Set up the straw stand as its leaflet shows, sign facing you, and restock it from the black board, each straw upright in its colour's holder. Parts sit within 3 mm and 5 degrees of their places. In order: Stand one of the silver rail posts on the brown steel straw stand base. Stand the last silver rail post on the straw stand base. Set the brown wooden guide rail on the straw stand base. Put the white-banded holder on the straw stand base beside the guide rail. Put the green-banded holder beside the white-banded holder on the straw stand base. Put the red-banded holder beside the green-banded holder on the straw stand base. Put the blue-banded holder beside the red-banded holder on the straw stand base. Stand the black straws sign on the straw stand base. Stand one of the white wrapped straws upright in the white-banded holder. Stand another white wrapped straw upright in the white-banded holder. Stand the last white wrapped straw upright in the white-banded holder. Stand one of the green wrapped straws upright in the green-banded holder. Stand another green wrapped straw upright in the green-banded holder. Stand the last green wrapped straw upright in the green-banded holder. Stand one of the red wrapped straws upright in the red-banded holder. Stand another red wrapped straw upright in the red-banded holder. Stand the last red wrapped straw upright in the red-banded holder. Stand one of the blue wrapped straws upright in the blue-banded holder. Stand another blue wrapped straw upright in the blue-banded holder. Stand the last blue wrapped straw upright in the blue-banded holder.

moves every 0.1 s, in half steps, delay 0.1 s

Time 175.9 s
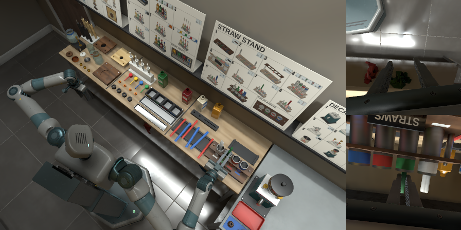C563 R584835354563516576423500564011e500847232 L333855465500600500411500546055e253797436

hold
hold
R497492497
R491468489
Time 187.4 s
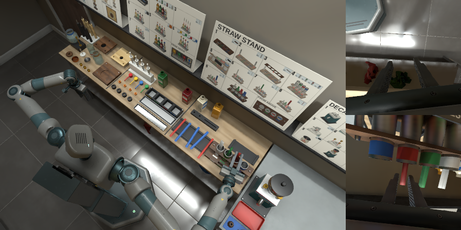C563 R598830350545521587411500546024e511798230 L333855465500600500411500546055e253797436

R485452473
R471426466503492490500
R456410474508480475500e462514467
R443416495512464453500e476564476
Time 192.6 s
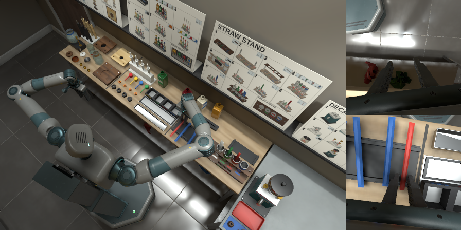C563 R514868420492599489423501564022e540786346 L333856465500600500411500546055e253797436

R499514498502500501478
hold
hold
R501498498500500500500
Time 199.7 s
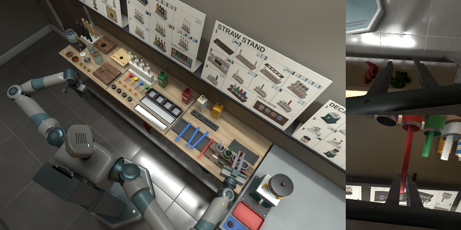C563 R595811345546514588412500547013e506786226 L333855465500600500411500546055e253797436

R501606504
R499588504
R499568502498500501500
R499550502
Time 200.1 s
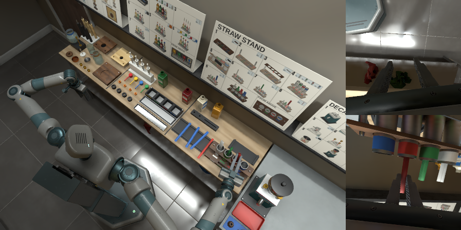C563 R596828346546517587411500547013e508796227 L333855465500600500411500546055e253797436

R498532501
hold
hold
hold
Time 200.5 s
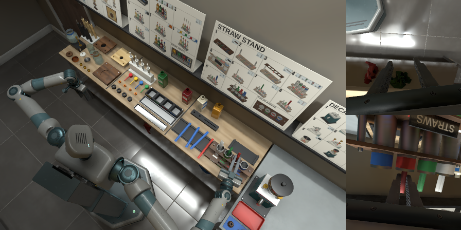C563 R596835346546518587411500547013e509801228 L333855465500600500411500546055e253797436

hold
R498498499500500500510
hold
hold
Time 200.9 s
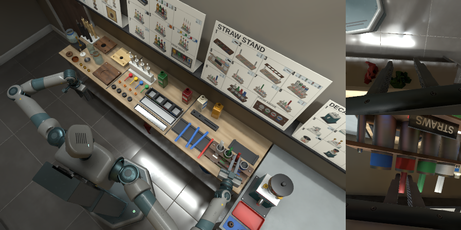C563 R596835347546518587411500547024e509801228 L333855465500600500411500546055e253797436

hold
R499492496
R494464486
R485434473498498499500
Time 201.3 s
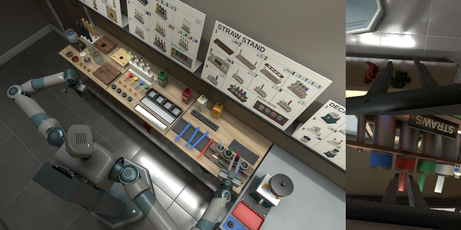C563 R596835346546518587411500547023e509801228 L333855465500600500411500546055e253797436

R471408464495492494500
R459402464491484487500
R441430480482466471500
R428466497474448456505
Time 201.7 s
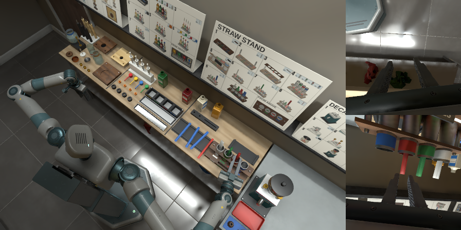C563 R592822341542519589410504542023e505789225 L333855465500600500411500546055e254797436

R422504510466436446500e509460517
R420528515462430440500e520474523
R421542518460426440500
R423548518460426440500
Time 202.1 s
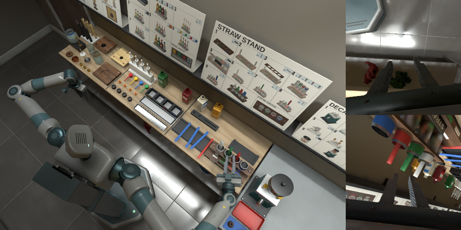C563 R580822343519527594407536508028e504780227 L333855465500600500411500546055e254797436

R425554521459426442500
R427556522459426442500
R431558521460426440500
R433558519460426440500
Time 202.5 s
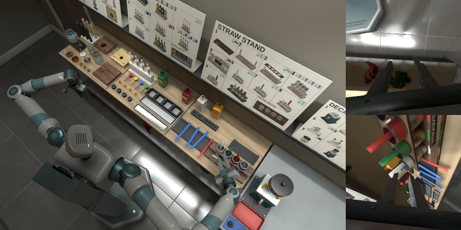C563 R569831347493546588429560463028e510776233 L333855465500600500411500546055e254797436

R436558518460426440500
R438558517459426442500e541486550
R442556518459426442500e541490550
R445554517459426442500
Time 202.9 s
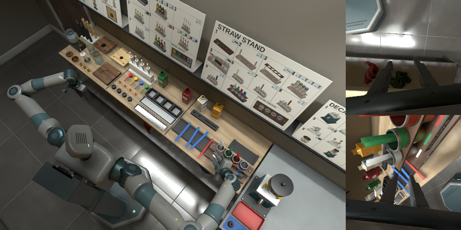C563 R559840350480569570472564429028e516773240 L333855465500600500411500546055e254797436

R447554517461426442500
R449554516461426442500
R449552516461424442500
R451552516461424442500
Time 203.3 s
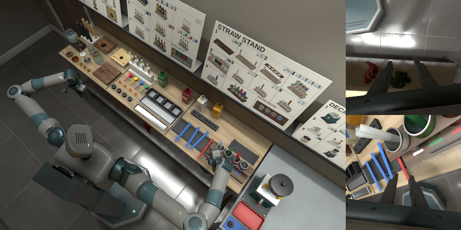C563 R550849353481588544522548415028e523772248 L333855465500600500411500546055e253797436

R455550516461426442500
R459546517463428443500
R468538515469440451500e554590562
R477528514476454461500e547608550
